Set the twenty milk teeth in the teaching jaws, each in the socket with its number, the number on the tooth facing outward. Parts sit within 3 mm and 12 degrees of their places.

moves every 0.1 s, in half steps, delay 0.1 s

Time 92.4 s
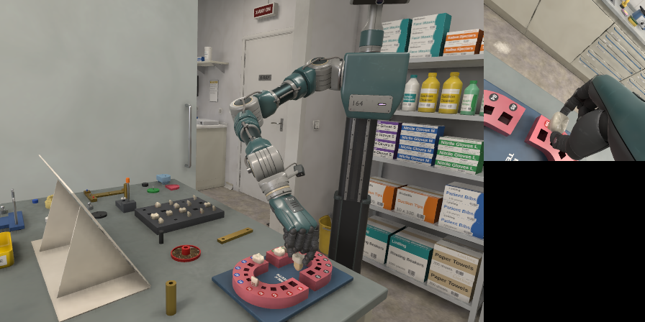C512 R539587410500600500562500422014t515526624i515566625m507545563r490543556l478542551e510513505

hold
hold
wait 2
R501498501
R500498503
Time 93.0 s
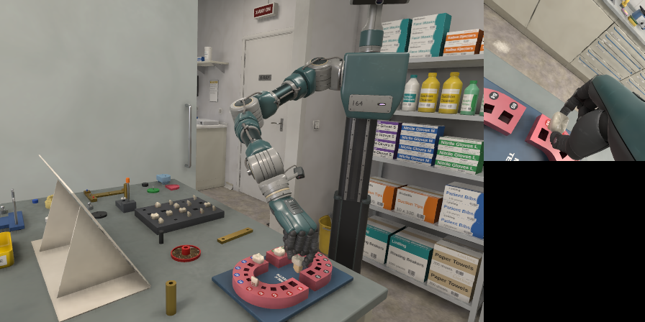C512 R539587410500600499562500422014t515526624i515566625m507545563r490543556l478542551e510513505

R500498503
hold
hold
R499510501t502509498i501493499
R494520503
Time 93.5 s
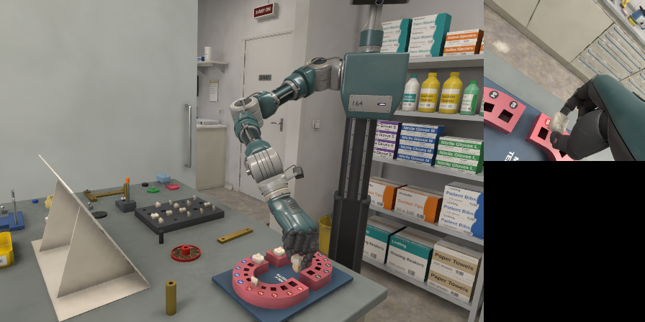C512 R538587410500600499562500422014t515526624i515566625m507545563r490543556l478542551e511513505

R494530503
R496532501
R499532501
R501530501e513510490
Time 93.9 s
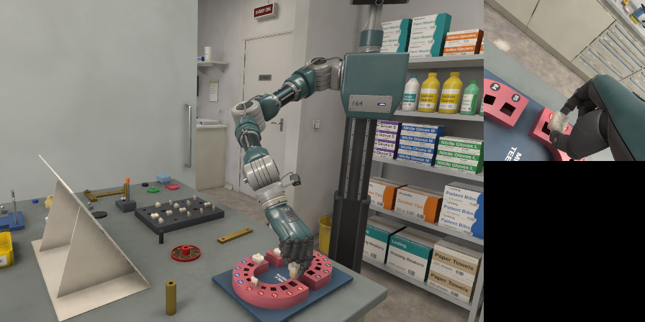C512 R537594410500600500562500422014t516527624i515567626m507545563r490543556l478542551e513517504

R504524502
R503518500
R503512503
R503508503
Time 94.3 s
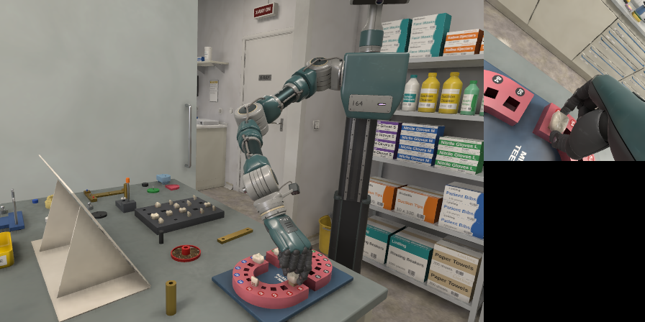C512 R537599410500600500562500422014t516527624i515567626m507545563r490543556l478542551e515518503

hold
Rt500508498i502491498
hold
hold
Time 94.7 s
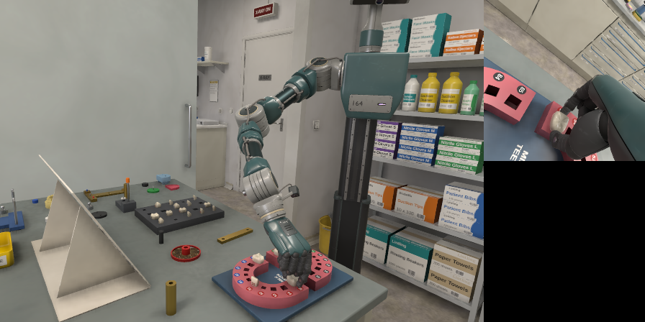C512 R537600411500600499562500422014t516527624i515567626m507545563r490543556l478542551e515518503

Rt500504499i500495499
R504496502t501500500i499500500
Rt500499500i499501500
Rt500498500i500502500
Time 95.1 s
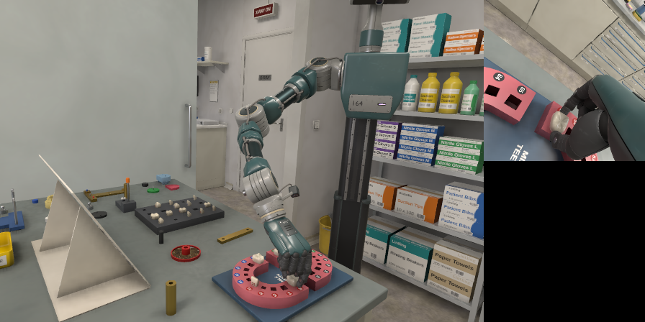C512 R537600411500600499562500422015t516526624i515568626m507545563r490543556l478542551e515518503

R501496501t500498500i500502500
R501492501t500497500i500503500
R503480503t500496500i500504500m500499504r500498504l500499503
R501466504m500499506r500499503
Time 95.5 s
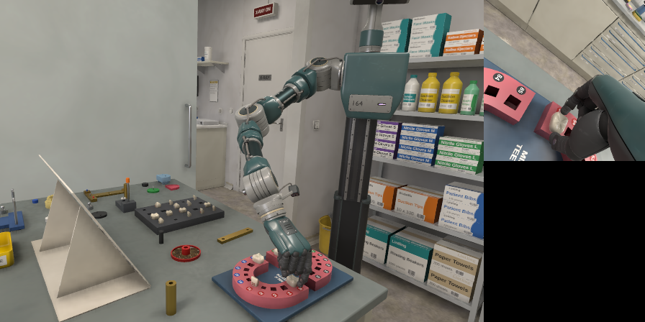C512 R537599411500600500562500422019t516524624i514571626m507545563r490543556l478542551e514517503

R487450521500502500500t499497500r500498507l501498506
R469442543500504500500m499500506r500500504l500499504
R447456572501508501500m499500506r500500504l500500503
R432474594500510500500r500500502l500500502
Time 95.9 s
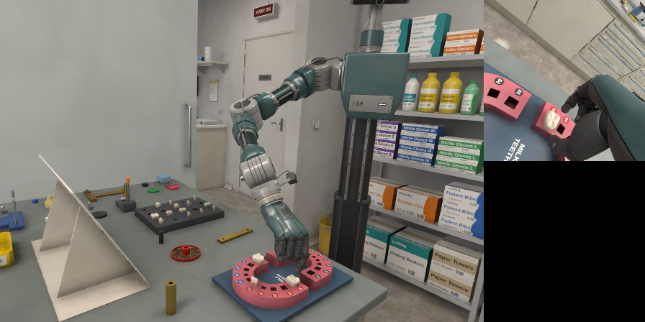C512 R530588418499600500560500420023t515520624i515574626m506544571r490542563l478540557e505511513

R428482604500512500500r500500502e450468602
R433480601501512499500e459462596
R452480583501512499500m500500501r500499501l501500501
R470482564501508499500r500499501
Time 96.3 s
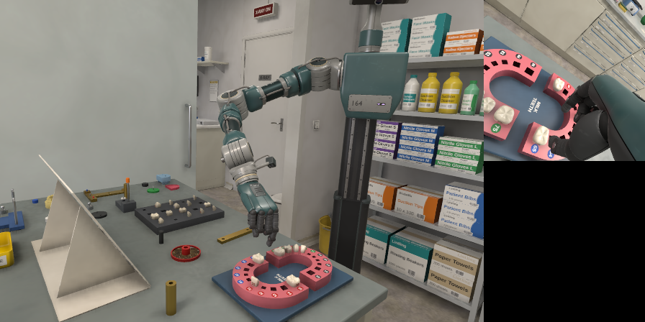C512 R517585437500600500553500415023t515520624i515574626m506544573r490541564l478540558e496504534

R482484542500504500500
R488488528r500499501l500499501
hold
R500496506r500500501
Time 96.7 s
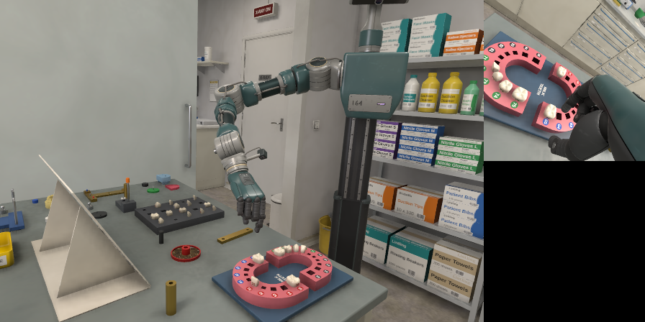C512 R513582445500600499551499414023t515520624i515574626m506543574r490540566l479539559e495501540

hold
hold
hold
Re504514502
Re510532507
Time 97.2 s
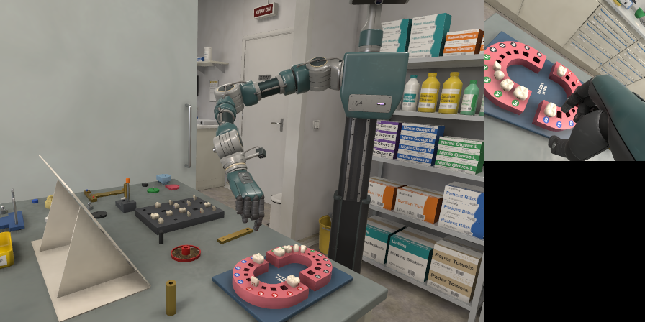C512 R513582445500600500551500414023t515520624i515574626m506544574r490540566l478539560e495502541

Re514540512
R503498500e514538512
Re515538510
Re520544509
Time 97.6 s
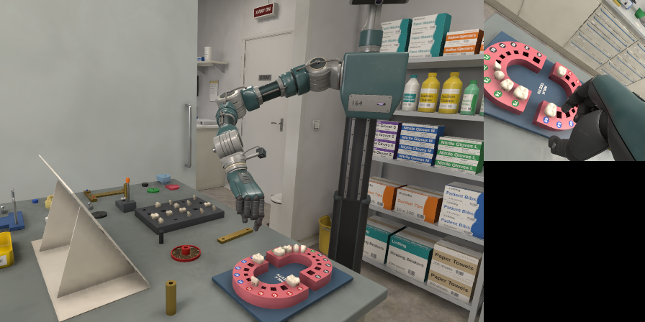C512 R513582445500600500551500414023t515520624i515574626m506544574r490540566l478539560e498510543

R501500501e522548509
Re525548509
R501498501500500503500e528548507
Re531550504
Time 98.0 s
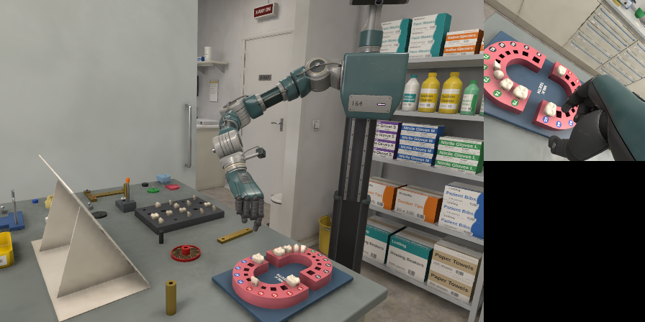C512 R513582445500600500551500414023t515520624i515574626m506544574r490540566l478539560e503520545

R503498500e534552501
Re538554497
R501498501e543554496
Re545552493
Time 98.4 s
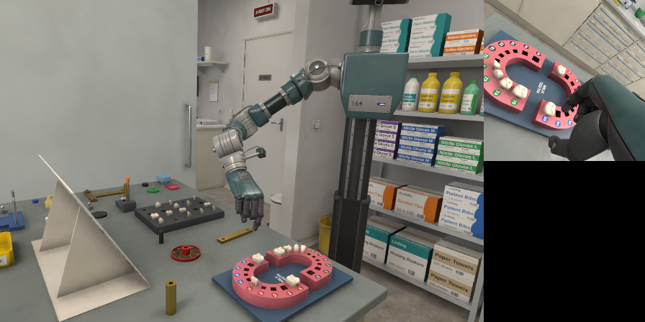C512 R513582445500600500551500414023t515520624i515574626m506544574r490540566l478539560e511531545

R501498501e536540491
R501500501e519520493
hold
hold
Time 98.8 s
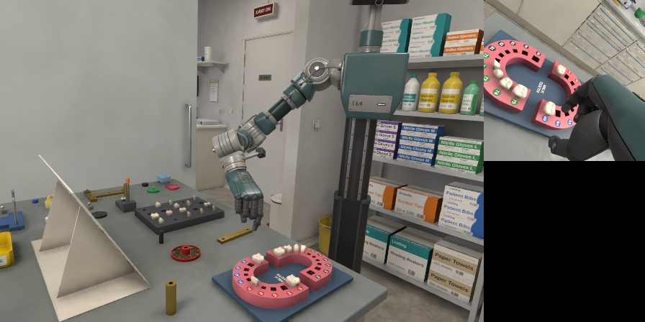C512 R513582445500600500551500414023t515520624i515574626m506544574r490540566l478539560e516536544

R504498502500502500500
hold
R495500510500504500500
R485502522500510500500
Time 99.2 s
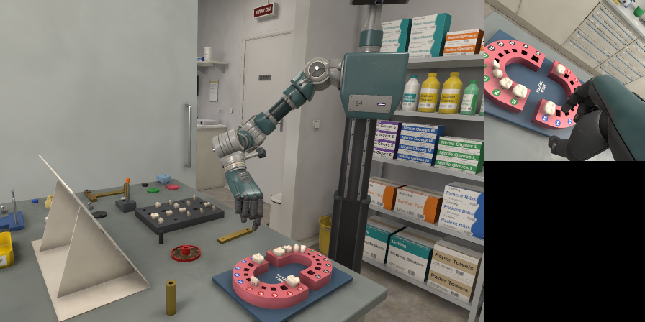C512 R512582447500600500549500413023t515520624i515574626m506544574r490540566l478539560e515536545

R466506548500526500500
R445510576499544501500
R429514597500558500500
R423514605500564500500
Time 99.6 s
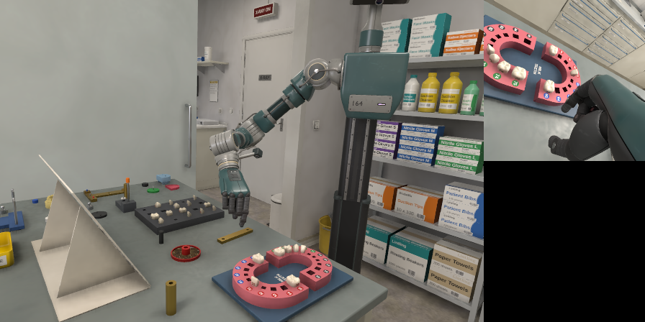C512 R502584460500600500523500403023t515520624i515574626m506544574r490540566l478539560e515533562

R422512607500566500500e525486600
R419512606500566500500e537494589
R419510606500566500500
R419510609500564500500
